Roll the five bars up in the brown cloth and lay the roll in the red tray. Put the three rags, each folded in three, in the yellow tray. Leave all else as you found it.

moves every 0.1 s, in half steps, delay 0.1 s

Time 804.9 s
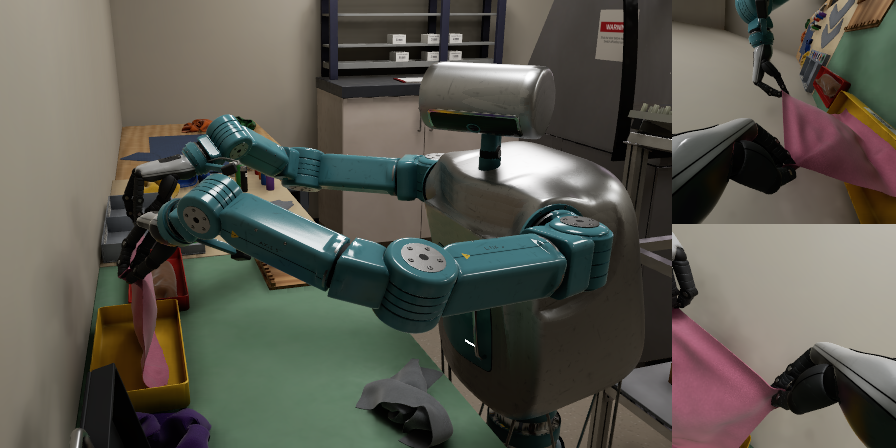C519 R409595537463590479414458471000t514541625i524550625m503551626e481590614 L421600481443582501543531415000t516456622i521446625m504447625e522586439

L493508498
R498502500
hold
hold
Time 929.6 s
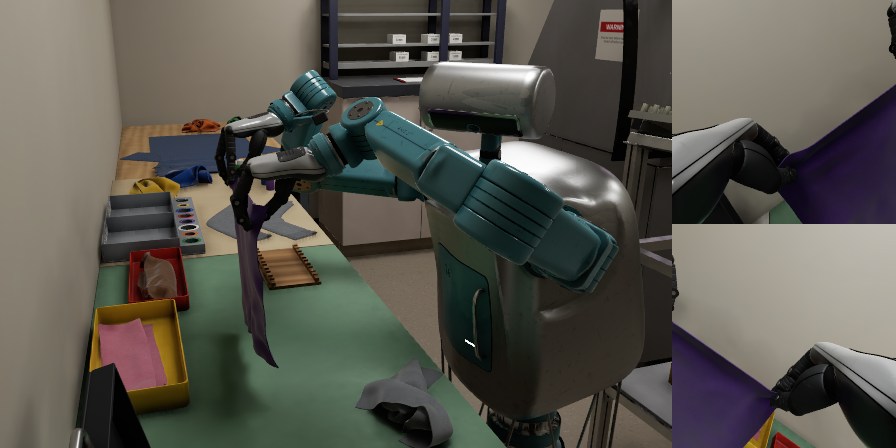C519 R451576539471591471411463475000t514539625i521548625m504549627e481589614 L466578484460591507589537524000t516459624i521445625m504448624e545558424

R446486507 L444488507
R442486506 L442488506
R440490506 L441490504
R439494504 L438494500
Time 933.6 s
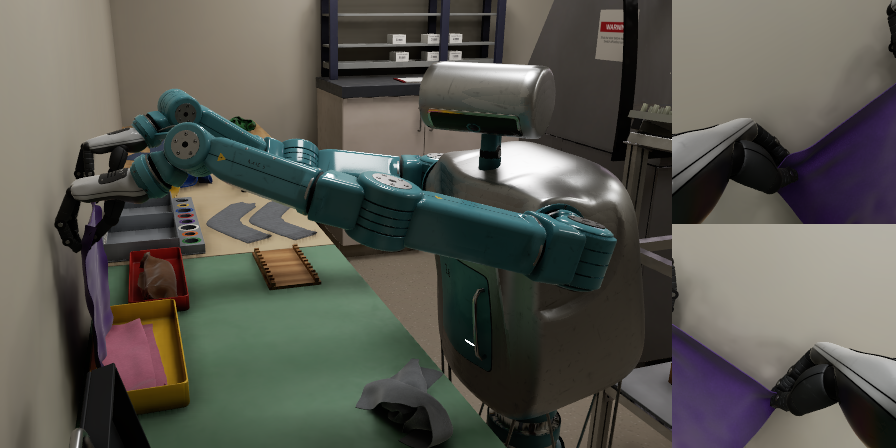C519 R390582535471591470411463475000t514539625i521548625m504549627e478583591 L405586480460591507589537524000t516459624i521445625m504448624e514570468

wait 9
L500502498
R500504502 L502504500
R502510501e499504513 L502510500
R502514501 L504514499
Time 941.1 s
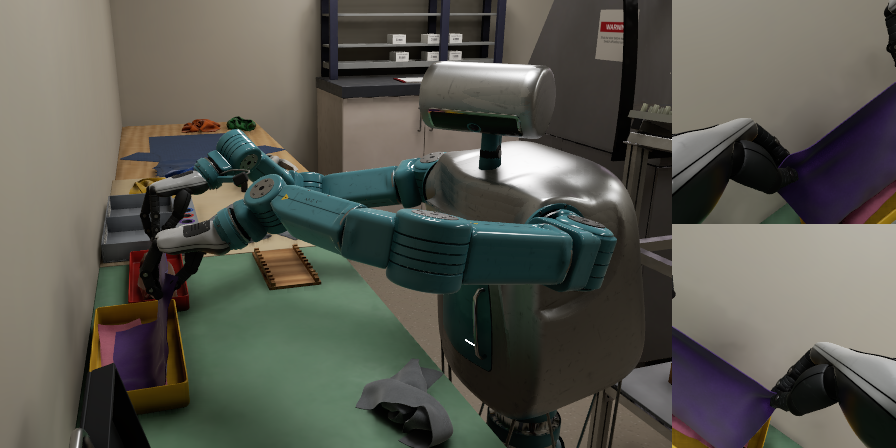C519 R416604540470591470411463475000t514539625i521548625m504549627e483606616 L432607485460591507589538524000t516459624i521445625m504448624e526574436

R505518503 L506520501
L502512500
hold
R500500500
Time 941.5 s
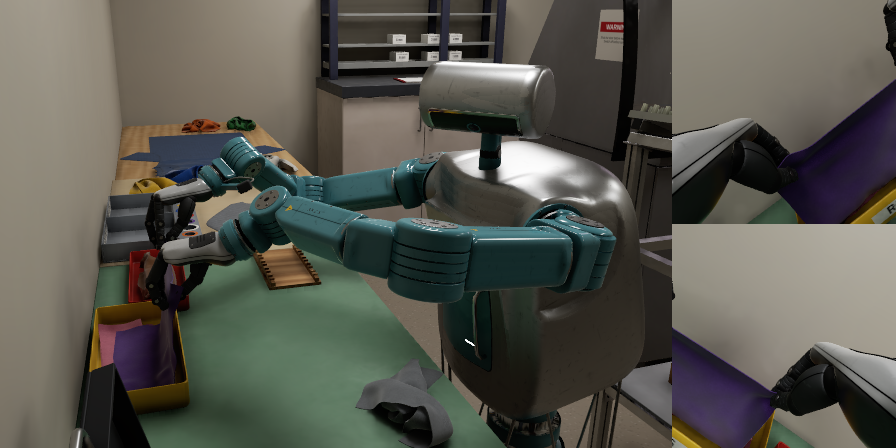C519 R417607540470591470411463475000t514539625i521548625m504549627e484608617 L433612486460591507589538524000t516459624i521445625m504448624e526576435

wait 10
R498500500
R496502499 L498502499
R491504498e498496500 L493504498
R485508497e497496497 L489508496
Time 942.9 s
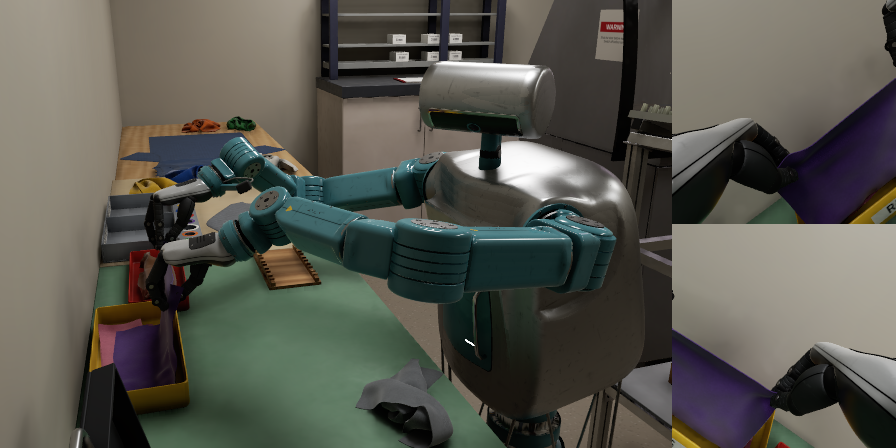C519 R417607540471591470411463475000t514539625i521548625m504549627e484608617 L433612485460591507589538524000t516459624i521445625m504448624e526576435

R480510494e498500492 L484512494
R478514493 L480514493
R476520493 L478518493
R473524492 L478522493
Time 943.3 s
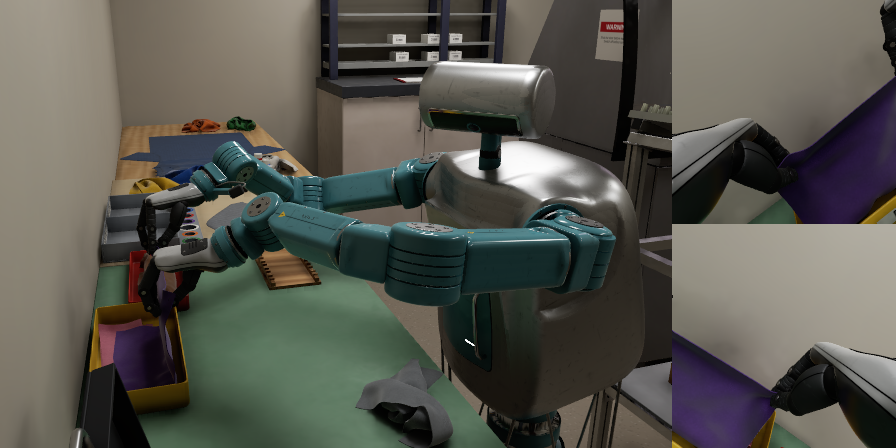C519 R413610539471591470411463475000t514539625i521548625m504549627e483608615 L430614484460591507590537524000t516459624i521445625m504448624e525578436

R473526492 L475526492
R473526492 L475526490
R473526492 L475526492e491510513
R473526492 L475526490
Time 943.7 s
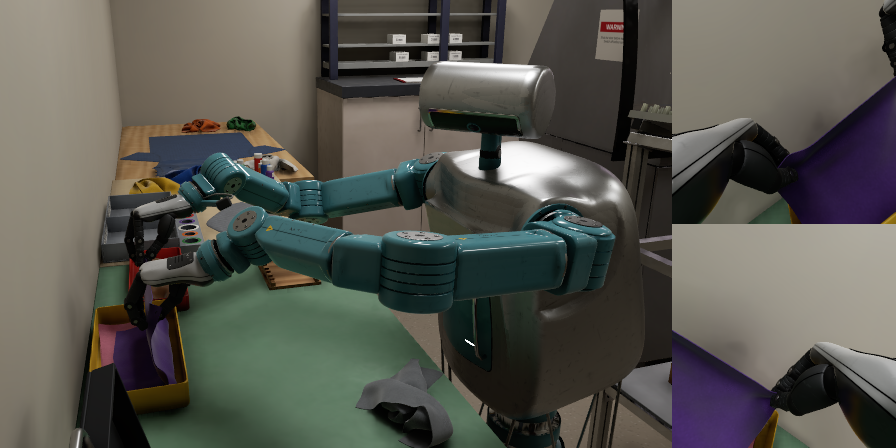C519 R407615537471591470411463475000t514539625i521548625m504549627e483610612 L424619483460591507590537524000t516459624i521445625m504448624e523581439

R473528492 L473524490
R473528492 L473528492
R474526494 L473528492
R476524493 L475524492
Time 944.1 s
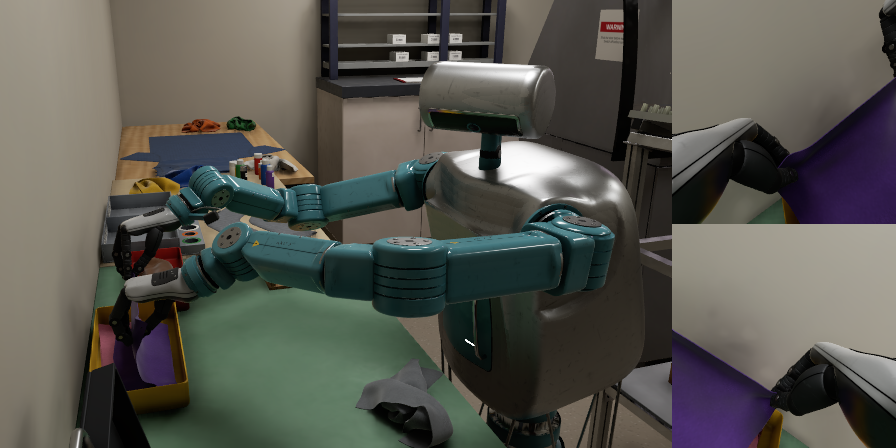C519 R401621535471591470411463475000t514539625i521548625m504549627e482611608 L419625481460591507590537524000t516459624i521445625m504448624e520585442

R485516495 L486516493
hold
hold
L500498500
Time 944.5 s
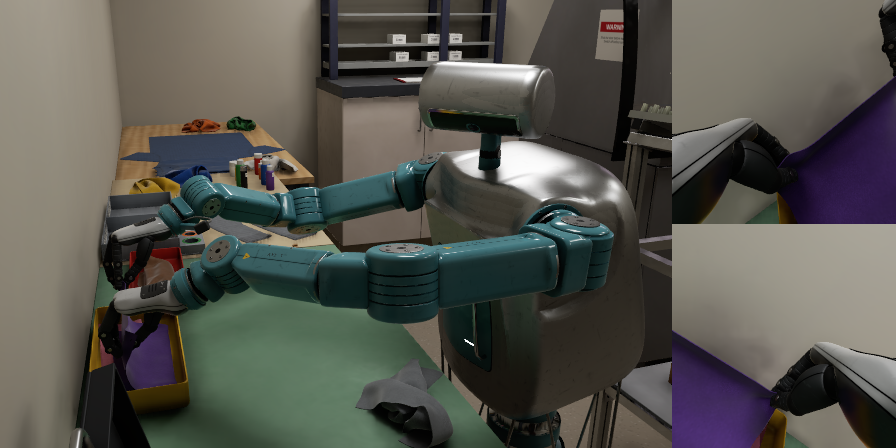C519 R398624534471591470411463475000t514539625i521548625m504549627e482612605 L415629480460591507590537524000t516459624i521445625m504448624e519587444

hold
hold
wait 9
R491492498 L491494496
R482486494 L482488494
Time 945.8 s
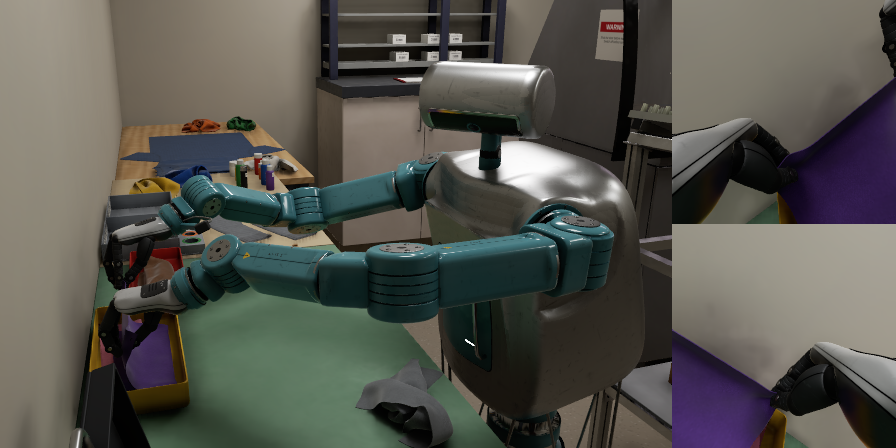C519 R398624534471591470411463475000t514539625i521548625m504549627e482612605 L415628480460591507589537524000t516459624i521445625m504448624e519587444

R478484493 L478486493
R480486494 L478486495
R481486496 L480488494
R485492495 L482492494
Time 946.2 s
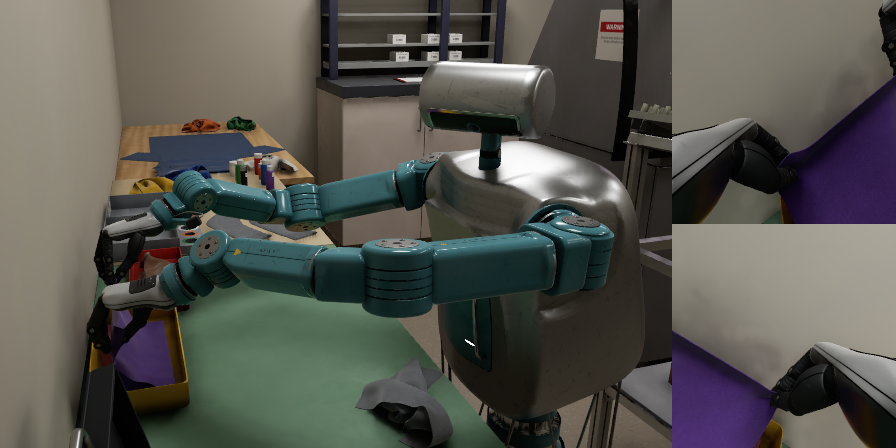C519 R394621533471591471411463475000t514539625i521548625m504549627e481608601 L411626479460591507590537524000t516459624i521445625m504448624e518586448

R489502496 L486504495
R491514498500502500500 L493514498
R496522499 L496520499
R500522500 L498520499
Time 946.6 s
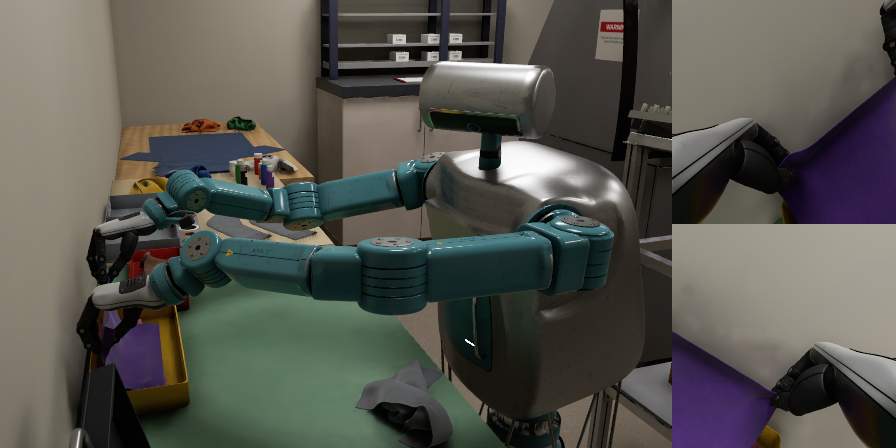C519 R391622532471591471410463475000t514539625i521548625m504549627e480607598 L408626478460591507590537524000t516459624i521445625m504448624e516587450

R502520501 L502520500
R505518503 L504518501e501502498
R507520502 L507520502
R507518502 L507518502
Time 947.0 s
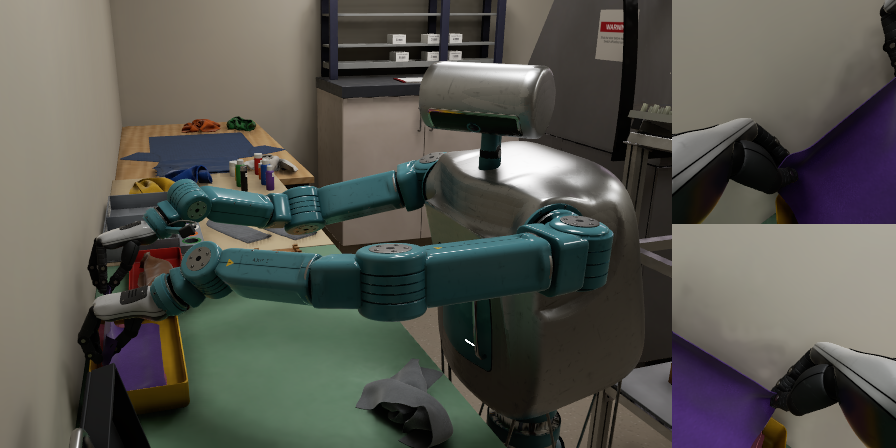C519 R392626532471591471410463476000t514539625i521548625m504549627e481610599 L408631478460591507589537524000t516459624i521445625m504448624e516589450

R504512501 L504512501
hold
hold
hold
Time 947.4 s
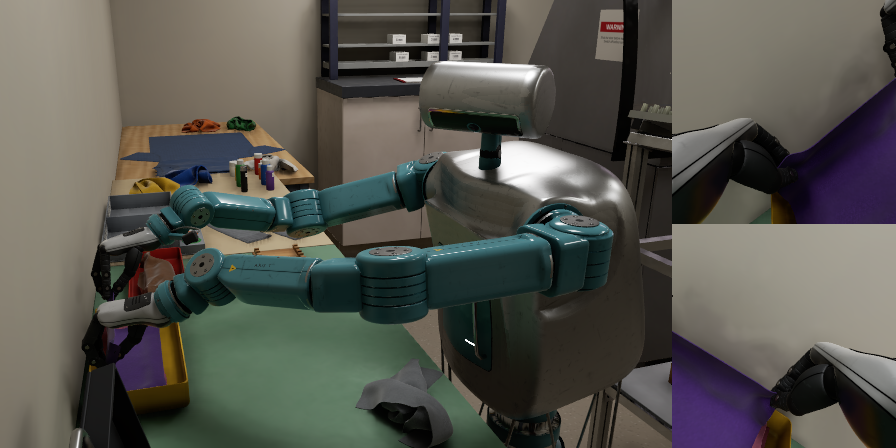C519 R393629532470591471410463476000t514539625i521548625m504549627e481612600 L409633478460591507589538524000t516459624i521445625m504448624e517590450

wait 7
R502500501 L502500500
R507502502 L506502501
R514504505 L513504503
R522506507 L517504504
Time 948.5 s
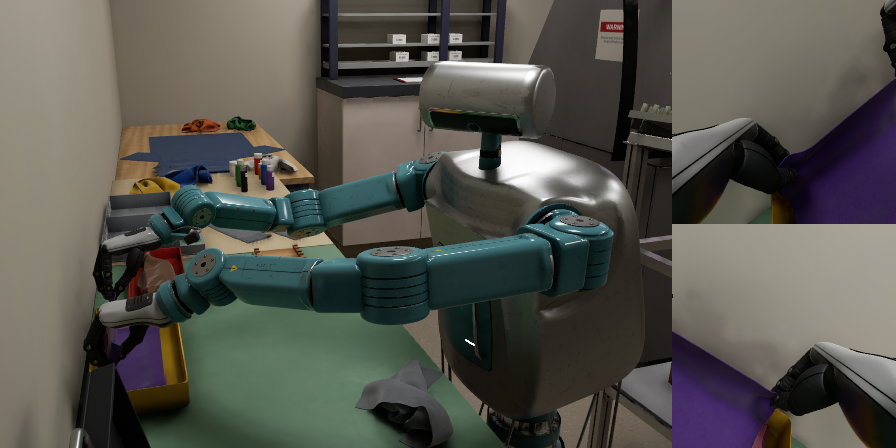C519 R394629532470591471410463475000t514539625i521548625m504549627e482612601 L410633478460591507589538524000t516459624i521445625m504448624e517590449

R527510508e507510529 L520506506
R529512508 L522508505
R529514508 L522512505
R527518508 L520512506
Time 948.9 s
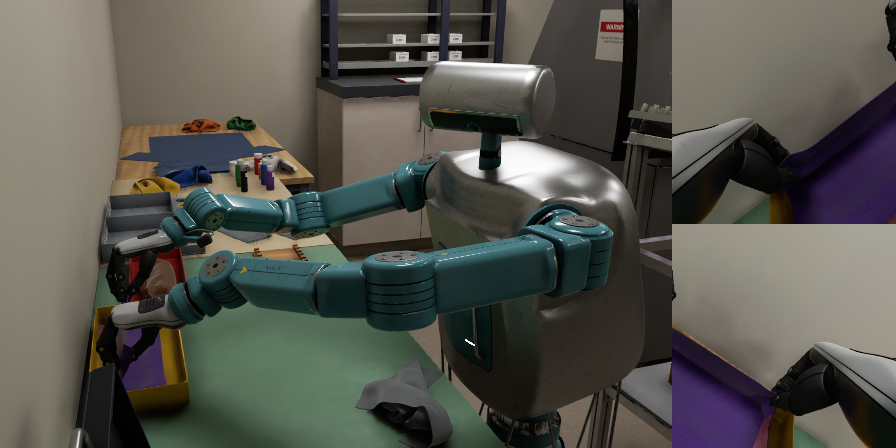C519 R400631534470591471411463476000t514539625i521548625m504549627e483615606 L415635480460591507589538524000t516459624i521445625m504448624e518590445

R525520508 L517514504
R524522507 L515514505
R522522505 L515516505
R520522506 L515516503e504502491
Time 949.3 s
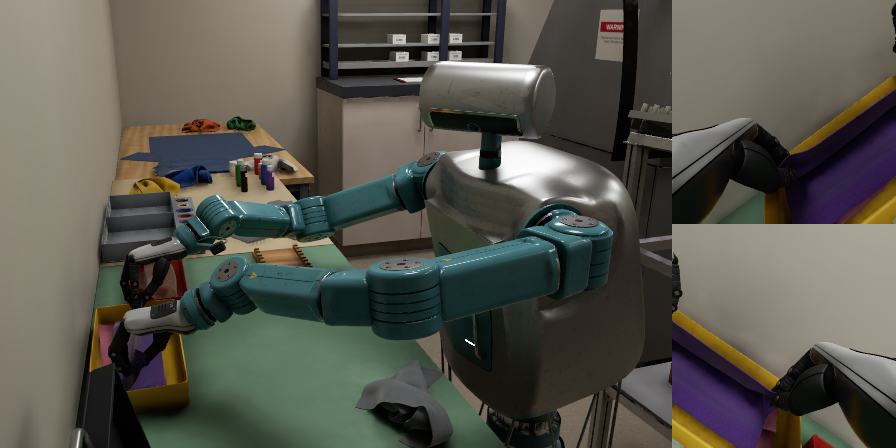C519 R405635536470591471410463476000t514539625i521548625m504549627e486618611 L418638481460591507589538524000t516459624i521445625m504448624e520592443

R518522506 L515516503e502500493
R517522504 L513516501
R515522505 L513516501
R513522503 L511516502
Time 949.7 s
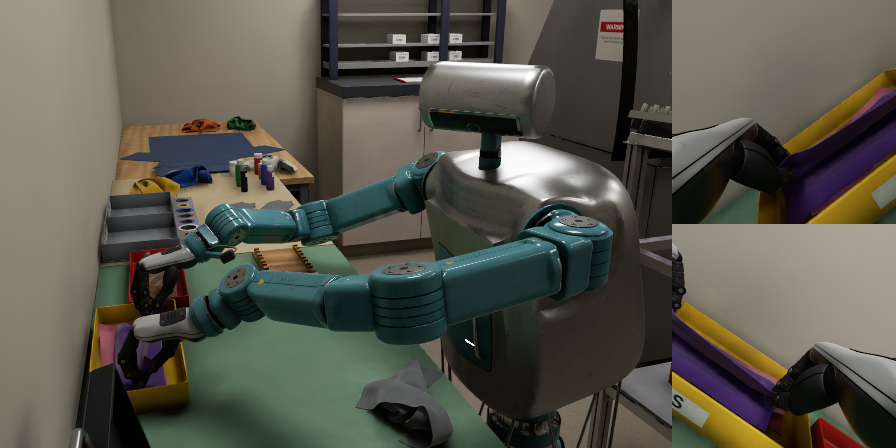C519 R409640536470591471410463476000t514539625i521548625m504549627e488622614 L421641481460591507589538524000t516459624i521445625m504448624e521593441

R509514502 L506508499
hold
hold
L500500500
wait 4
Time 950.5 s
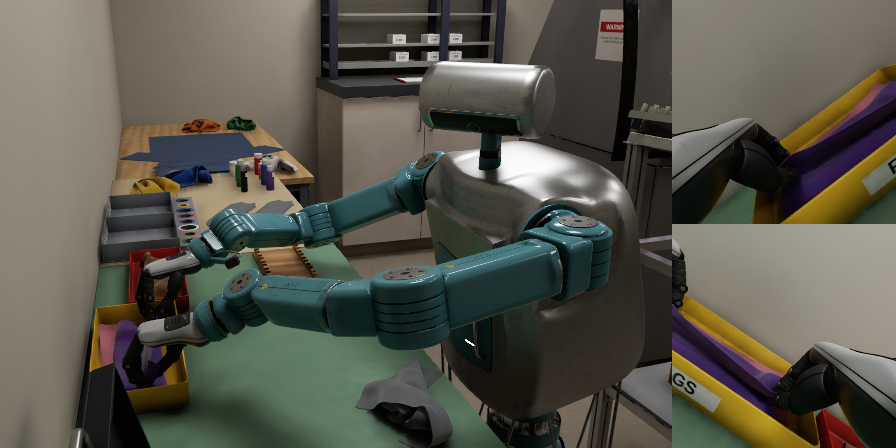C519 R410642537470591471410463476000t514539625i521548625m504549627e489624615 L423643481460591507589537524000t516459624i521445625m504448624e521594440

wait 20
R500500500500500498500
R502500501504500491500 L504500499502500493500
R504500501508500484500 L508502500505500486500
R504500501509500479500 L508500500505500485500
R505500503509502479500 L508502500503500485500
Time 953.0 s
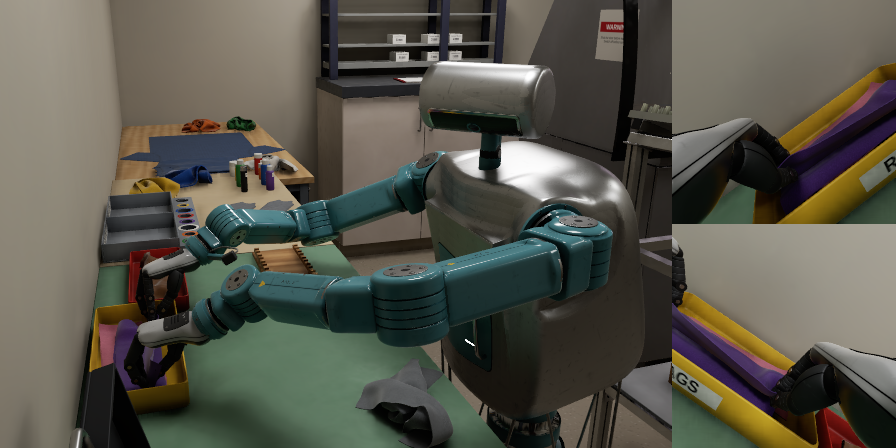C519 R411643537478594474408471474000t514540625i521548625m504549627e488622614 L424643482466593509592531525000t516459624i521445625m504448624e521593440

R503500503507502488500 L506500501502500491500
R500500502503500495500 L502500500
hold
R500500500
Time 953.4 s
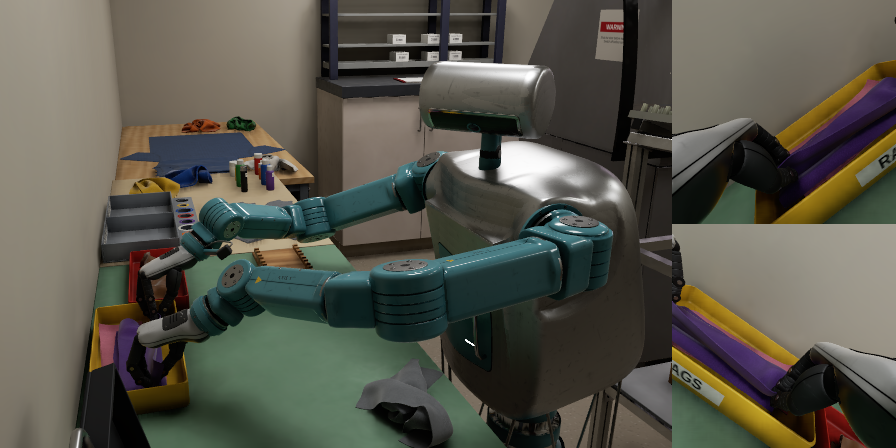C519 R412643537486596478406480474000t514540625i521548625m504549627e486619611 L425643482471595510593526526000t516459624i521445625m504448624e521592441

hold
Rt503523491 Lt501482493m501504498
Rt502517494i499491496m500495496 Lt500487495i499510496m501502499
Rt501506497i500503500m500502497 Lt499496499i500504499m500499501
Rt501499499i501509502m500507499 Lt499502500i501500500m500497501
Rt501499499i501512502m500507499 Lt499503500i500499500m500497501
Ri501512501m500506500 Lt498503500i500499500m500497500
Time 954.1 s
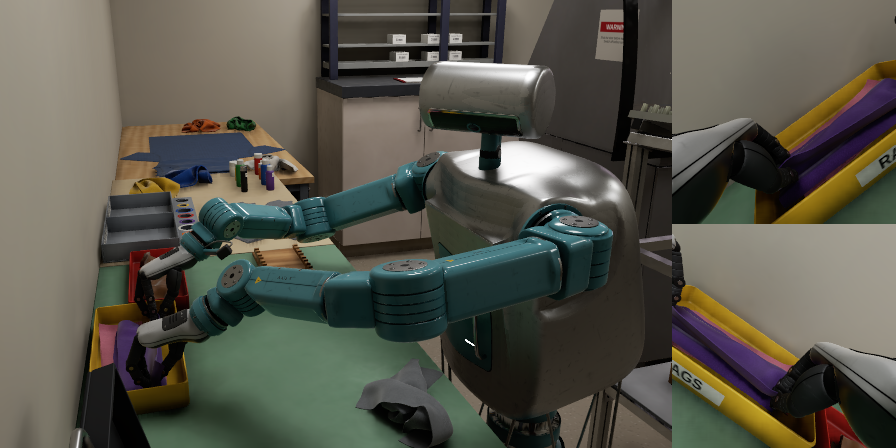C519 R412643537486596478406480474000t514538625i521550626m504552625e486619611 L425643482471595510593526526000t516460624i521445625m504446625e521592441

Rt501499500i501510500m500502500 Lm500499500
Ri500504499 Lt500501500
Rt500498500i500499498m500501500 Lt500502500i500498500m500499500
Ri500497499m500501500
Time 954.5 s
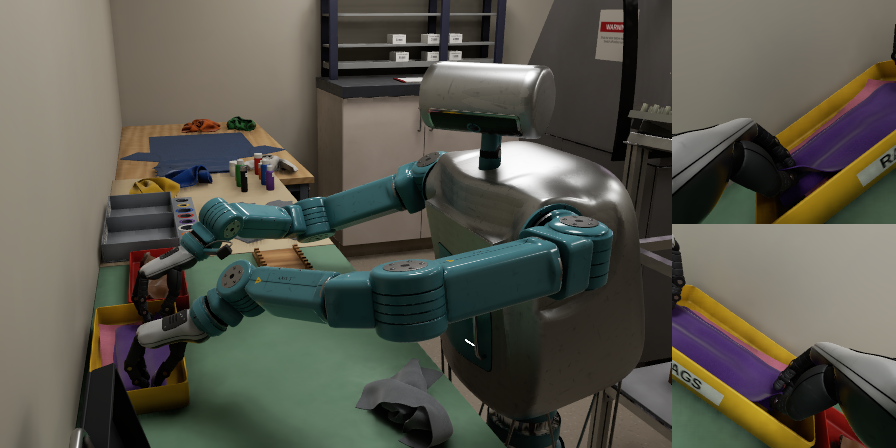C519 R412643538485596478406480474007t515537624i521561626m504557625e486619611 L425643481471595510593526526004t515463624i521444625m504444625e521592441

Rt500497500i500499499m500503500 Lt500503500i500497500m500497500
hold
Rt500497500i500502500m500503500 Lt500503500i500497500m500497500
Ri500502500 Lm500497500
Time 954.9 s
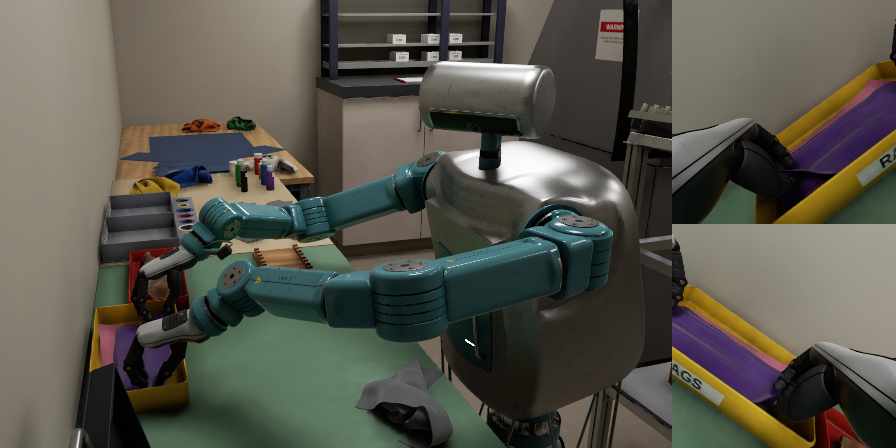C519 R412643538485596478406480474009t515535624i521559625m504559625e486619611 L425643482471595510593526526009t515465624i521441625m504441625e521592441

Rt500498500 L502500501m500498500
R502496501 L507496502
R507490502 L513492503
R509486504 L515490503
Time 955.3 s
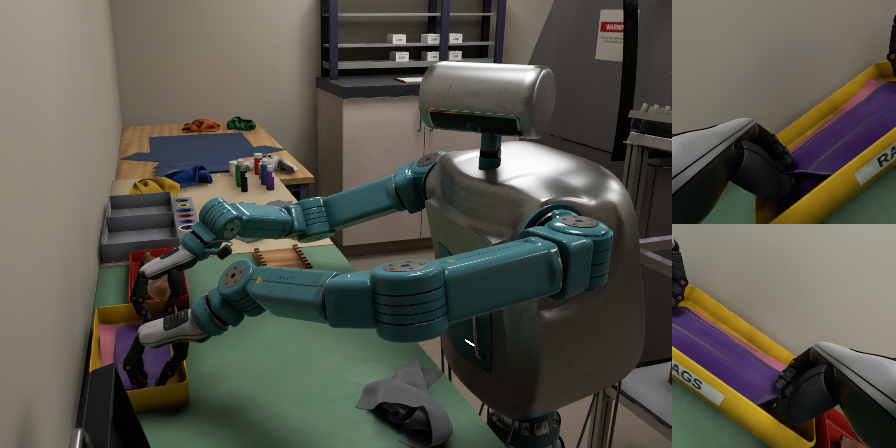C519 R412643538486596478406480474013t515533624i521561625m504561625e486619611 L426643482471595510593526525013t515467624i521439625m504439625e521592440

R511486504i500501500m500501500 L515492505t500501500i500499500
R511486504 L515490505
R511484504t500498500i500502500m500502500 L515486505t500502500i500498500m500498500
R514482505 L517482504e504482493
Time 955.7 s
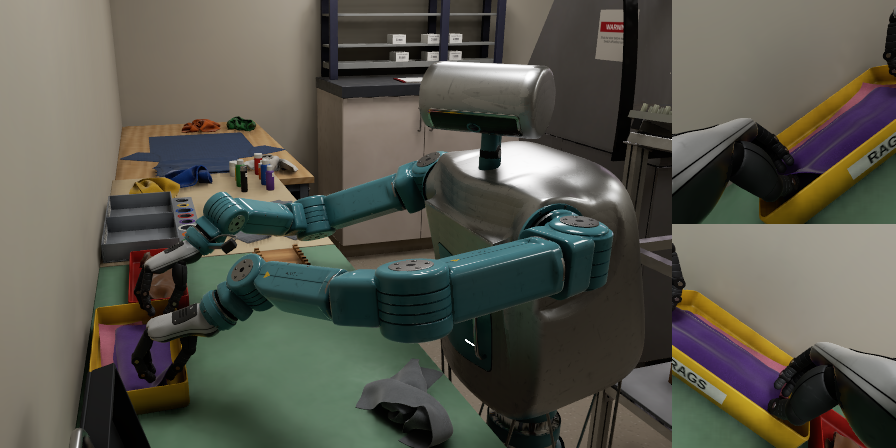C519 R415640538485596478406480474014t515532624i521562625m504562625e486618613 L429641483470595510593526526014t515468624i521438625m504439625e522590438

R515478505t500498500i500502500m500502500 L520480506t500502500i500498500m500498500
R520474507t500498500 L524472505
R526468512t500497500i500502500m500502500 L530466503t501503500i500498500m500498500
R533460519m500502500e503482528 L536456504i500498500m500498500
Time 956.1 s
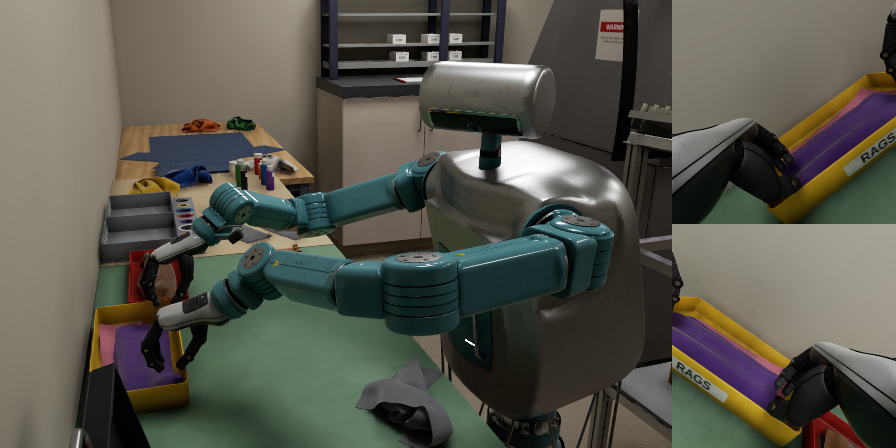C519 R418635539485596478406480474018t515530624i521564625m504564625e486617615 L433636484470595510593526526018t515470624i521436625m504437625e524587436

R538456522t500497500i500503500m500503500e503478530 L542450504t500503500i500497500m500497500
R539454524 L544448504
R536456520 L542452502
R522472513 L525472502
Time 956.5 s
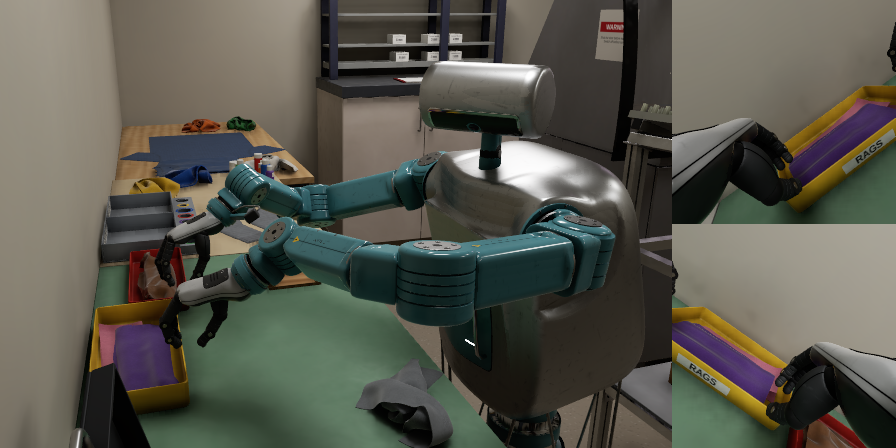C519 R426626544485596478406479474025t515527624i521566625m504567625e487613621 L442626484470595510593527526024t515473624i521434625m504434625e528581431

L507490502
hold
L500500500
L500500500
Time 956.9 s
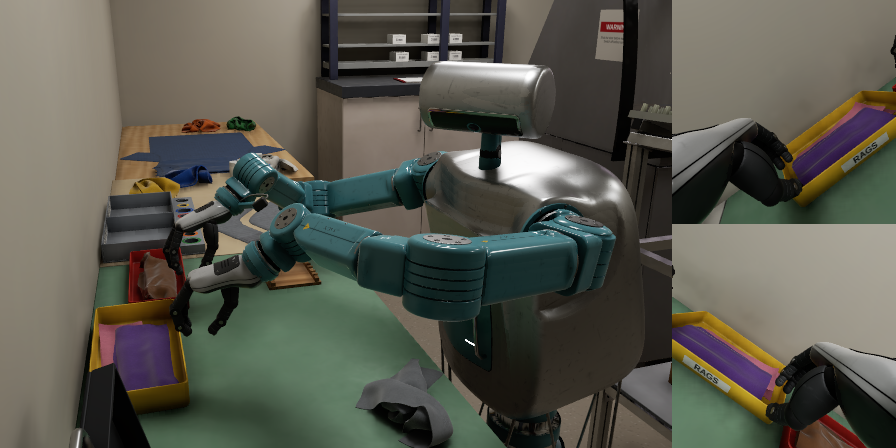C519 R428622546485596478406480474026t514526624i521567625m504567625e487612623 L445622485470595510593526526025t515473624i521433625m504433625e530579430

R497502497 L496502499500500498500
R491506490502500500500t501502500i500499500m500499500 L490506500499500496500
R483512479505500497500t501504500 L478512503498498492500t501496500i500502500m500501500e484496520
R474518469507500494500t500502500m500498500 L466518504498498490500t500498500m500502500e476498530
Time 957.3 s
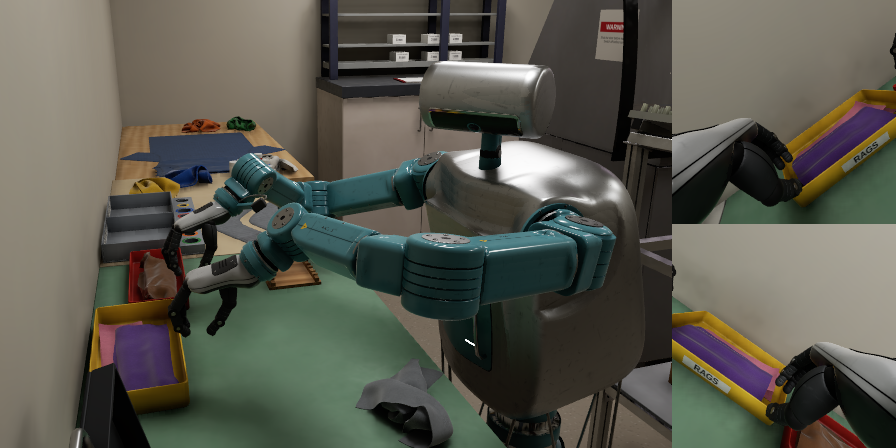C519 R428623545486597478406480474025t515527624i521567625m504567625e487612622 L444623485472595510593525525025t515473624i521433625m504433625e529579430

R464524463509502494500t500503500i500499500m500499500 L456522504497500488500t500496500e472502538
R462526460509502494500t501507498i499495499m500497499 L451526503497500486500t501492498i500506499m500504499
R463526457509500494500t500499500i500499500m500500501 L449526502497498486500t500499500i500501500m500501500
R463526457509500494500t500504499i500498500m500498500 L451526503497498486500t500496499i500504499m500502499
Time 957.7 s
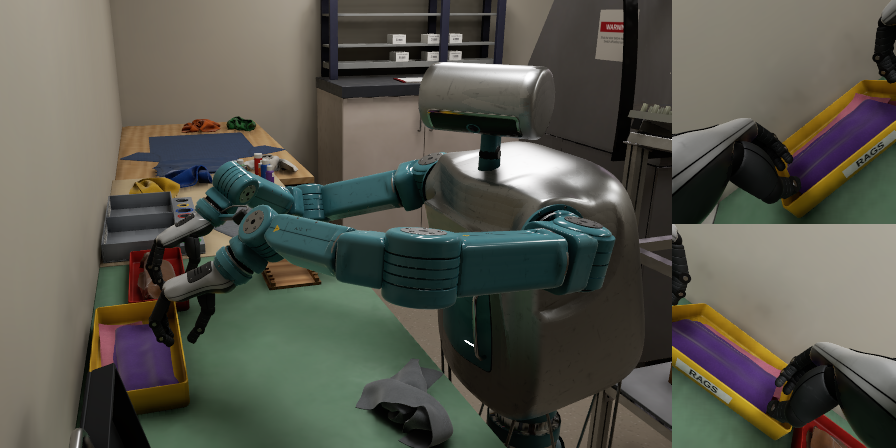C519 R421628537490598484405487474019t515531624i521565625m504565625e483611611 L436627485481598508595517526018t515468624i521436625m504436625e523580439

R464528461509502494500t499498501i500501501 L456528504497498486500t499503501i500500501m500501500
R467530465509502494500t500501500 L460530504497500488500t500499500i500502500
R475532471507500496500t501506499i500495499m500497499 L468532504496500491500t500502501i500499501m500501501
R480534478505500497500t501500500i500498500m500499500 L476534502496500493500t500498500i500502499m500501500
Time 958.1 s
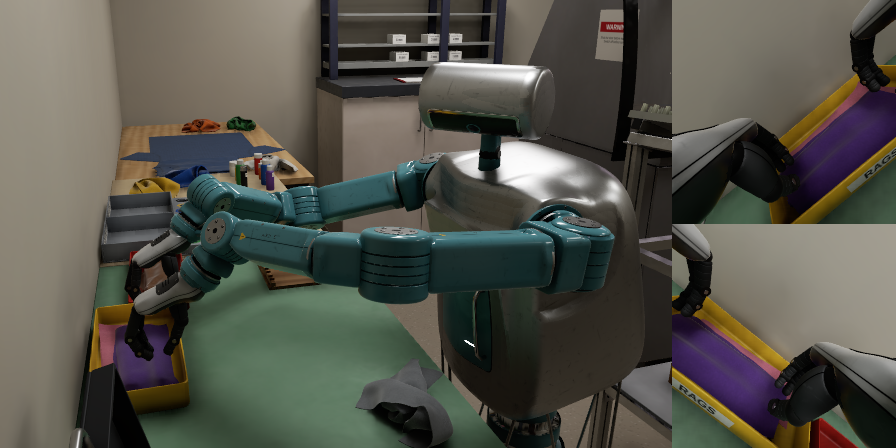C519 R414634529496600491404494473017t515532624i521564625m504563625e480609597 L426634486491599505596507526014t515467624i521438625m504437625e516584451

R486536485505500497500t500503499i500496499m500499500 L480534503497500495500t500501500i500499500m500501500
R488534486505500497500t499496501i500502500m500501500 L482534502499498494500t500501500
R494522493i500501500m500500501 L490522502
R498508499502500500500
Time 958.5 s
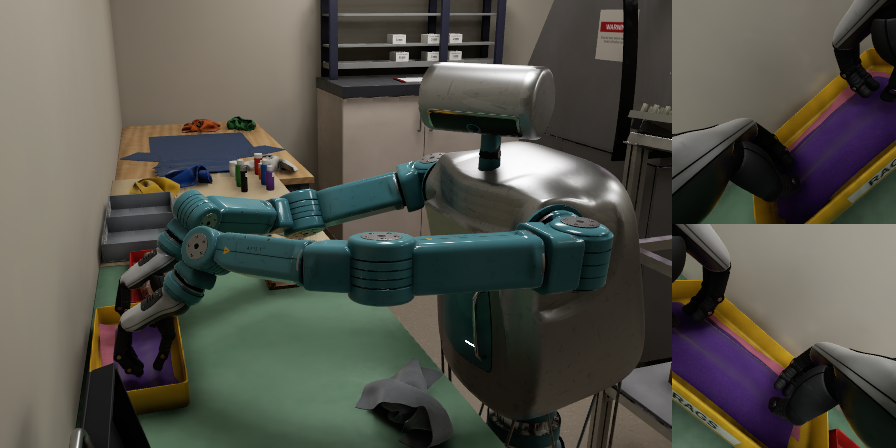C519 R410641525499600495404498473012t516535623i521561625m504562625e480609589 L422641487497600504596502527014t515468624i521438625m504438625e513589460

L500500500498500500500
L500500498
Rm500500499
hold
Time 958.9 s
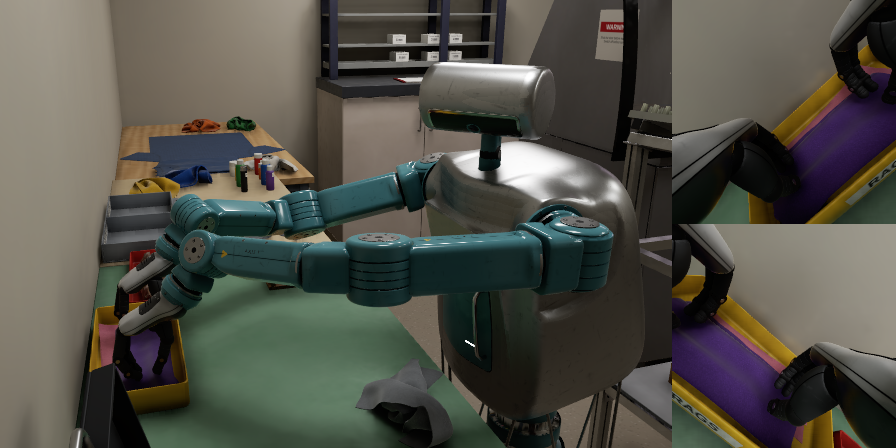C519 R410642525500600496404499473016t515532624i521562625m504562626e480609588 L422642487498600503596502527015t515468624i521438625m504438625e513589461

R500506500 L500506500
R500512500 L500512500
R500516500 L500518500
R500514498 L498516500
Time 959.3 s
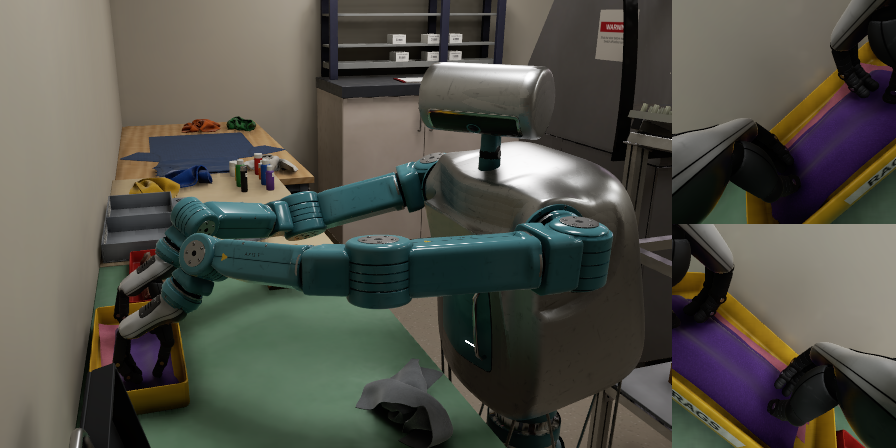C519 R410644525500600496404499473016t515531624i521562625m504562625e480610588 L422644487497600503596502527015t515468624i521438625m504438625e513590461

R498510499 L496510499
R496504499 L491504498
R493502498 L489502498t500498500i500501500
R491500498 L487500497t500494499i500504499m500502500
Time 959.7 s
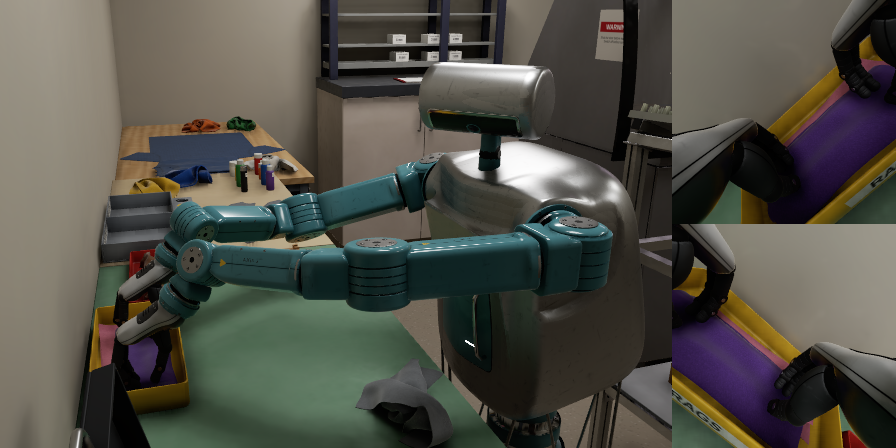C519 R409646525500600496404499473016t515531624i521562625m504562625e481610588 L420646486498600503596502527015t515468624i521438625m504439625e513592462

R491500498 L486500495t501492498i500505498m500502499
R493500498t500503499i500499500 L489500496t500495499i500504499
R493500498t501507498i500497499m500498499 L489500496t500505501i500497501m500498500
R493500498t501509498i500496499 L489500498m500498501
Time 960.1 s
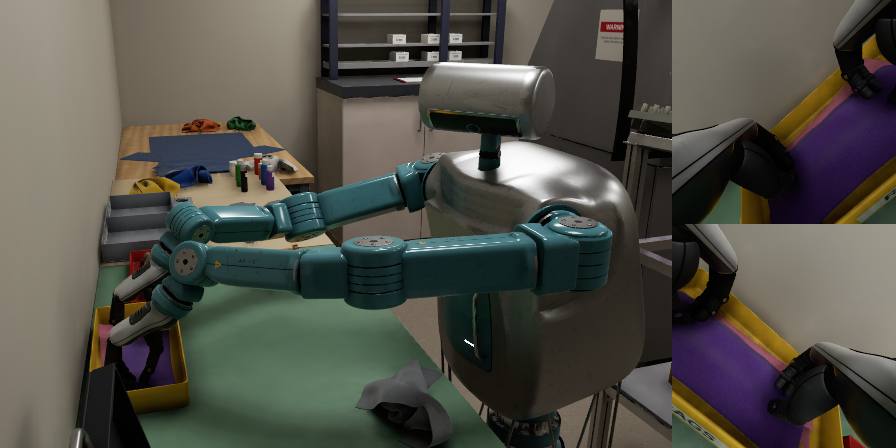C519 R408646524500600496404499473014t515533624i521562625m504562625e481610586 L418646485498600503596502527005t516462623i521442624m504441624e512593466

R496500499i500496499 L492500500m500498501
Rm500499500
Rt499493502i500503501m500501501 L500500498
Rt499492502
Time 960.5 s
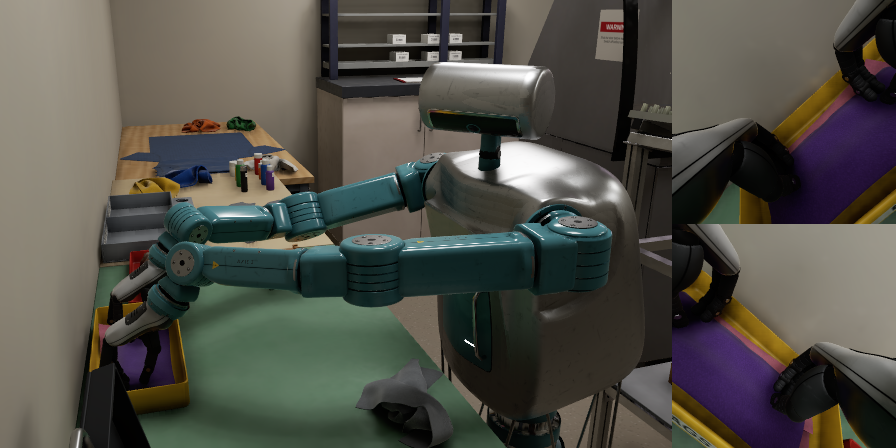C519 R407646524500600496404499473004t516540622i521558624m504560624e481609585 L416646486498600503596502527015t515468624i521438625m504438625e511593470

hold
L500500500
hold
R500498500 L500498500
R500496500 L500496500
